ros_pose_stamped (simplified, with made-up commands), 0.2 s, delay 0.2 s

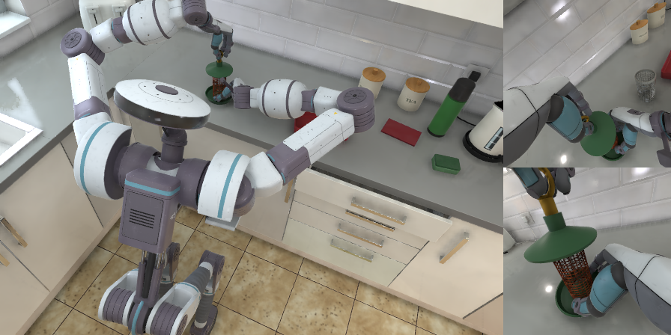R 719 37 932, 18 67 -72, 97 -22 4, 41, tips 31 17 153, 26 102 155, 8 54 91. L 720 43 1134, 0 -1 -100, -93 36 0, 13, tips 20 -41 152, 29 -75 154, 5 -74 153. Camera -503 -380 1958, 63 13 -76, 27 -96 6
right_pose: {position: {x: 0.7192, y: 0.0370, z: 0.9318}, orientation: {x: -0.720, y: -0.583, z: -0.305, w: 0.222}}
right_gripper: {position: 0.0406}
right_thumb: {thumb_x: 0.0305, thumb_y: 0.0173, thumb_z: 0.1529}
right_index: {index_x: 0.0255, index_y: 0.1024, index_z: 0.1546}
right_middle: {middle_x: 0.0083, middle_y: 0.0543, middle_z: 0.0909}
left_pose: {position: {x: 0.7202, y: 0.0429, z: 1.1336}, orientation: {x: 0.565, y: -0.825, z: 0.001, w: 0.003}}
left_gripper: {position: 0.0132}
left_thumb: {thumb_x: 0.0199, thumb_y: -0.0409, thumb_z: 0.1519}
left_index: {index_x: 0.0290, index_y: -0.0754, index_z: 0.1538}
left_middle: {middle_x: 0.0054, middle_y: -0.0735, middle_z: 0.1534}

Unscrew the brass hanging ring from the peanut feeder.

right_pose: {position: {x: 0.7199, y: 0.0400, z: 0.9106}, orientation: {x: -0.727, y: -0.581, z: -0.287, w: 0.227}}
right_gripper: {position: 0.0445}
right_thumb: {thumb_x: 0.0213, thumb_y: 0.0135, thumb_z: 0.1531}
right_index: {index_x: 0.0217, index_y: 0.1025, index_z: 0.1546}
right_middle: {middle_x: 0.0083, middle_y: 0.0543, middle_z: 0.0911}
left_pose: {position: {x: 0.7235, y: 0.0440, z: 1.1428}, orientation: {x: 0.565, y: -0.825, z: 0.000, w: 0.005}}
left_gripper: {position: 0.0301}
left_thumb: {thumb_x: 0.0214, thumb_y: -0.0307, thumb_z: 0.1529}
left_index: {index_x: 0.0300, index_y: -0.0847, index_z: 0.1542}
left_middle: {middle_x: 0.0054, middle_y: -0.0846, middle_z: 0.1543}
